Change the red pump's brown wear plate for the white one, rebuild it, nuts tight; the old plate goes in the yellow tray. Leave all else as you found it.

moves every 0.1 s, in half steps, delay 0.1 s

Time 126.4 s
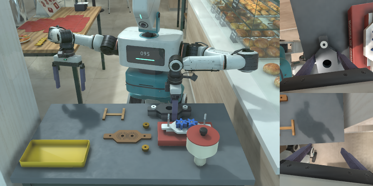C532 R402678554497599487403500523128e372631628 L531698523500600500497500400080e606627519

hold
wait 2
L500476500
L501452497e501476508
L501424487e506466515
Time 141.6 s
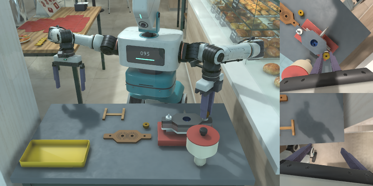C532 R402678554497599487403500523128e372631628 L559670480500600500568500574027e615619529

L500502500500542500500
L500502500500586500500e500502500
L500502500500602500500
L502502499500604500500
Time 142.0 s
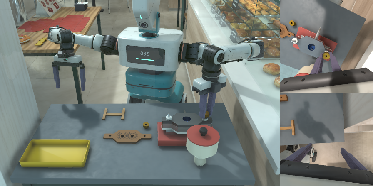C532 R402678554497599487403500523128e372631628 L559670480500600500591500541027e614619528

L502502499500606500500
L502502499500604500500
L503502501500604500500e502504499
L503502501498604501500
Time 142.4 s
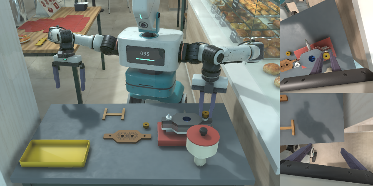C532 R402678554497599487403500523128e372631628 L559670480500600500594500465027e614621527

L503502501498604501500
L504502500500604500500
L504502498500604500500e503504501
L504502498499604498500
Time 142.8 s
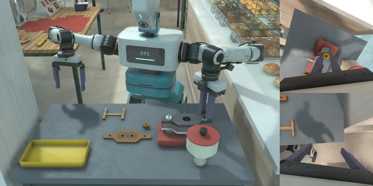C532 R402678554497599487403500523128e372631628 L559670480499600500541500409027e614622527

L504502498499602498500
L504502498500602500500
L506502498500604500500e503504501
L506502498498604501500
